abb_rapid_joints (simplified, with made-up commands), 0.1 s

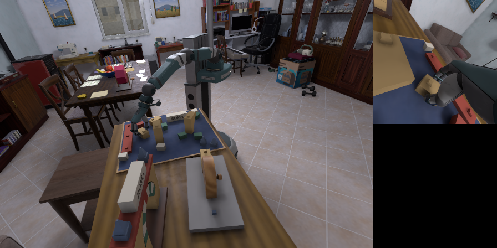R joints 96 73 40 30 10, 1 -792 37, 10 -2 -99, -24 -97 0, 35, tips 15 21 125, 21 71 125, 4 71 125. Torso joints 636. Base. Camera 707 -1326 589, -51 68 -53, 83 55 -9
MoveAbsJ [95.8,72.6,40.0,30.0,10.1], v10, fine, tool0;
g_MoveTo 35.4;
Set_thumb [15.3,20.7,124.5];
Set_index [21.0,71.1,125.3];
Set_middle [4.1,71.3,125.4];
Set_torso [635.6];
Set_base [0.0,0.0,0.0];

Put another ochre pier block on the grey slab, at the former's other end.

MoveAbsJ [95.8,71.7,40.4,30.4,10.1], v40, fine, tool0;
g_MoveTo 19.7;
Set_thumb [16.3,40.2,119.7];
Set_index [20.5,58.3,122.4];
Set_middle [4.1,64.3,123.4];
